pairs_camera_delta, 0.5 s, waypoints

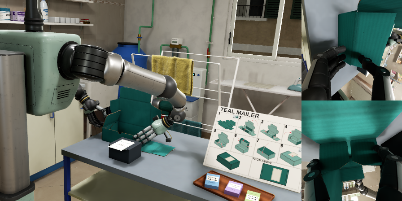R -35 194 1610, -75 52 42, -41 14 -90, 126, tips 0 -90 137, 23 61 148, 0 79 144, -23 81 144. L -269 118 1684, 65 75 -8, 64 -61 -47, 30, tips 0 25 145, 23 -23 147, 0 -23 147, -23 -23 146. Base. Camera 639, 5 -97 -25

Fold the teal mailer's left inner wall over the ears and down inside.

R: position x=+0 y=+0 z=+0 rotation rx=+0.2 ry=+0.0 rz=+0.0 thumb thumb_x=+0 thumb_y=+0 thumb_z=-1 index index_x=+0 index_y=+22 index_z=-6 middle middle_x=+0 middle_y=+8 middle_z=-7 ring ring_x=+0 ring_y=+5 ring_z=-5 | L: position x=+16 y=+32 z=-2 rotation rx=+2.9 ry=-1.3 rz=+7.1 grip=+1 thumb thumb_x=+0 thumb_y=+1 thumb_z=+0 index index_x=+0 index_y=+0 index_z=+0 middle middle_x=+0 middle_y=+0 middle_z=+0 ring ring_x=+0 ring_y=+0 ring_z=+0 | base forward=+0 left=+0 turn_left=+0.0
